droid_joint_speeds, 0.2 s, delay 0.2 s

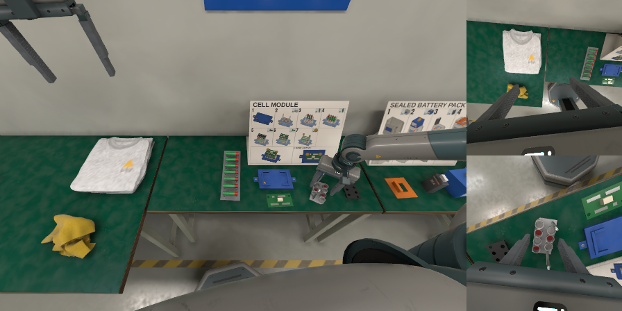R joints 83 77 -123 119 -113 57 -90, 396 -462 843, 0 0 -100, 66 75 0, 72. L joints 120 38 -102 86 112 -98 47, 637 258 1300, 0 0 -100, 0 -100 0, 128. Torso joints 815. Base. Camera 129 -17 1533, 59 -13 -79, -22 -98 0

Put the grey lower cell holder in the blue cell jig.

[-0.01, -0.01, 0.00, -0.01, -0.01, -0.01, 0.00, 0.44, 0.00, 0.00, 0.00, 0.00, 0.00, 0.00, 0.00, 0.00, 0.000, 0.000, 0.000, 0.00]
